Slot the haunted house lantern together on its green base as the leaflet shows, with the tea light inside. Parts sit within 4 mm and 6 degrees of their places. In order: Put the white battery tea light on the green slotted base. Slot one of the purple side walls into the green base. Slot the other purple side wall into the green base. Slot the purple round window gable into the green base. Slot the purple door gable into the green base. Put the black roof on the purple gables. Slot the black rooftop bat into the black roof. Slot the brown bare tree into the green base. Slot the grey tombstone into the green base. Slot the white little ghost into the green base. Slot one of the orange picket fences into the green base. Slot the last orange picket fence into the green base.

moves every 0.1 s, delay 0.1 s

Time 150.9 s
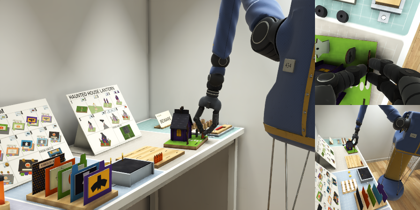C510 R556628814480598507593521469000t500489676i515510678m485509678e589435785

R498502500
R499502499
hold
hold
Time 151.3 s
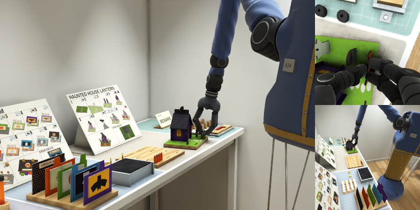C510 R555629814480598506593521469000t500488676i515510678m485509678e588436786

hold
Rt500504498i500497499m500497499
Rt500500499i500499500m500499500
Rt500499500i500502500m500502500
R500498499t500498500i500503500m500503500
Rt500497500i500504500m500504500
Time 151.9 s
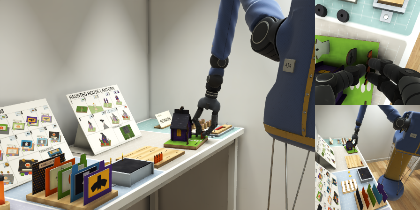C510 R555629814480598506593521469002t500486677i515511678m485510679e588437786

Rt500495500i500505500m500507500
R500499499500499500500t500497500i500503500m500505500
Rt500498500
hold
